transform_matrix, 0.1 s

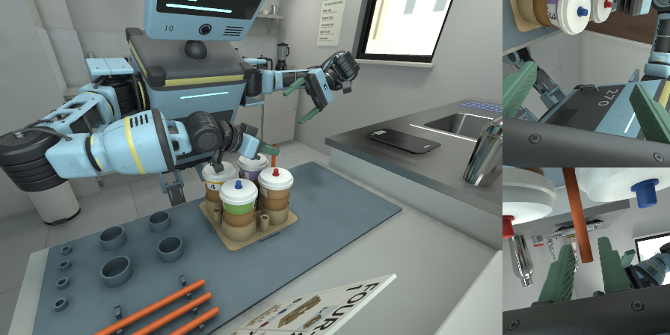R 451 54 194, 5 91 -41, -100 5 0, 25. L 381 207 276, -16 -83 -54, -23 -50 84, 97. Base. Camera 883 -322 446, -71 51 -48, 58 82 1
right matrix: -0.018 -0.999 0.050 0.451 -0.408 0.053 0.911 0.054 -0.913 -0.005 -0.409 0.194; gripper: 0.025
left matrix: 0.959 -0.231 -0.163 0.381 -0.260 -0.496 -0.829 0.207 0.111 0.837 -0.536 0.276; gripper: 0.097
base: 0.000 0.000 0.000

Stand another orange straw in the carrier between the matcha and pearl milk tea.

right matrix: -0.022 -0.999 0.049 0.452 -0.456 0.053 0.888 0.034 -0.890 -0.003 -0.456 0.210
left matrix: 0.959 -0.231 -0.163 0.381 -0.260 -0.496 -0.828 0.206 0.111 0.837 -0.536 0.276
